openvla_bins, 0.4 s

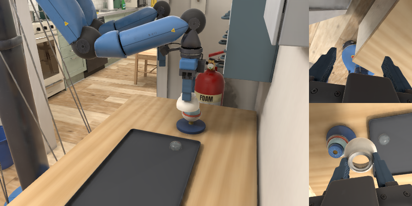R 111 -31 804, 0 91 42, -31 40 -87, 49. L 32 -198 1151, 0 91 42, 6 42 -91, 94. Base. Camera 473, 0 -91 -42

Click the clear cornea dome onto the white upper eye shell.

147 110 167 128 128 128 120 128 128 128 128 128 128 255 128 128 128
